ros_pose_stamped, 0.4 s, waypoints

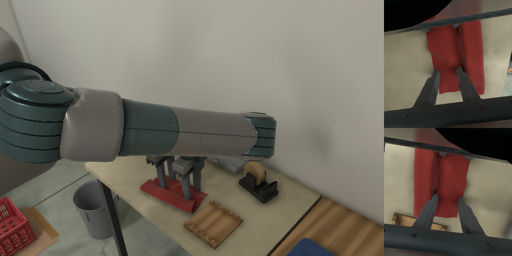R 510 -75 14, -1 0 -100, 98 20 -1, 45. L 490 30 14, 0 0 -100, -98 -19 0, 39. Base. Camera -64 -754 916, 54 61 -58, 72 -69 -6
right_pose: {position: {x: 0.5097, y: -0.0748, z: 0.0141}, orientation: {x: -0.634, y: -0.773, z: 0.005, w: 0.004}}
right_gripper: {position: 0.0450}
left_pose: {position: {x: 0.4896, y: 0.0305, z: 0.0140}, orientation: {x: 0.772, y: -0.636, z: -0.001, w: 0.000}}
left_gripper: {position: 0.0387}
base: {forward: 0.0000, left: 0.0000, turn_left: 0.000}

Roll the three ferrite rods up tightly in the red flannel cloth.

right_pose: {position: {x: 0.5183, y: -0.0747, z: 0.0091}, orientation: {x: -0.634, y: -0.774, z: 0.001, w: 0.001}}
right_gripper: {position: 0.0556}
left_pose: {position: {x: 0.4939, y: 0.0317, z: 0.0100}, orientation: {x: 0.773, y: -0.635, z: 0.001, w: -0.002}}
left_gripper: {position: 0.0446}
base: {forward: 0.0001, left: -0.0001, turn_left: 0.000}
